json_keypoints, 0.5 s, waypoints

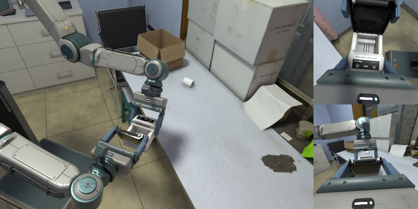R 699 -51 262, 1 100 -9, 100 -1 0, 93. L 700 43 198, 0 -57 -82, -100 0 0, 88. Camera 933 -411 762, -28 69 -66, 93 38 0
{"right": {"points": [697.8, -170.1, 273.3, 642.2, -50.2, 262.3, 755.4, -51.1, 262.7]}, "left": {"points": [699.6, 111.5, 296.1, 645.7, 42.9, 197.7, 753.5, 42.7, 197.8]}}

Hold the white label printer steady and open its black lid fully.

{"right": {"points": [697.8, -172.6, 274.2, 633.7, -52.6, 263.4, 763.7, -53.6, 263.6]}, "left": {"points": [699.5, 112.2, 296.6, 650.7, 43.3, 198.3, 748.4, 43.3, 198.4]}}
